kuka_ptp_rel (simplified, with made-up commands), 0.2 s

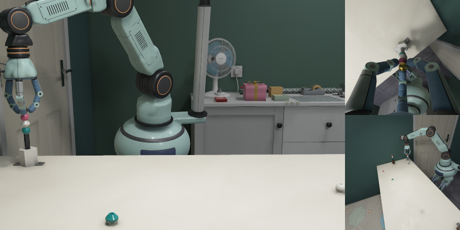R joints 56 25 78 10 71 118, 307 -446 172, -1 1 -100, -100 -5 1, 21, tips 0 -18 146, 16 10 146, -17 10 146. Torso joints 160. Base. Camera 1399 -231 349, -96 20 -19, 21 98 -1

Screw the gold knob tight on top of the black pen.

PTP_REL {A1 0.02, A2 -0.50, A3 0.63, A4 0.12, A5 -0.67, A6 -24.03}
GRIP(23.0)
SET_thumb({thumb_x 0.0, thumb_y -0.4, thumb_z 1.0})
SET_index({index_x 0.8, index_y 1.2, index_z 0.1})
